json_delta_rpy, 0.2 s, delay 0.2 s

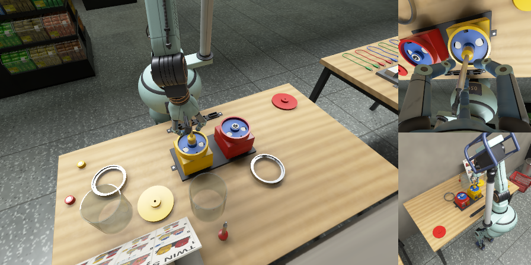R 354 -48 219, -10 17 -98, -67 -74 -6, 40, tips 0 -28 147, 24 14 147, -24 14 147. Base. Camera 793 -185 718, -61 24 -76, 39 92 -3

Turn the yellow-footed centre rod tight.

{"arm": {"position": {"x": 0.4, "y": -1.0, "z": -13.1}, "rotation": {"roll": 6.3, "pitch": 3.0, "yaw": 2.1}, "grip": 0.30}}
